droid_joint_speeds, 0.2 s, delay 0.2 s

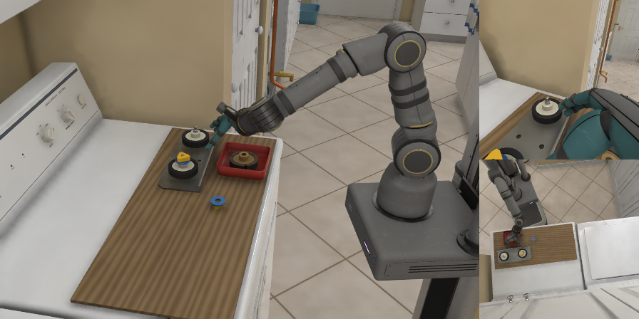R joints 14 11 17 113 108 -52 -16, 532 -120 113, 66 -14 -73, -19 -98 1, 81, tips 13 -10 103, 20 89 104, 5 90 105. Torso joints 529. Camera 571 1026 782, -8 -84 -54, -100 8 2

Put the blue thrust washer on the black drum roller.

[-0.25, -0.25, 0.23, 0.33, 0.07, 0.05, 0.06, 0.00, 0.000, 0.000, 0.000, 0.000, 0.000, 0.000, 0.000, 0.000, 0.000, 0.000]
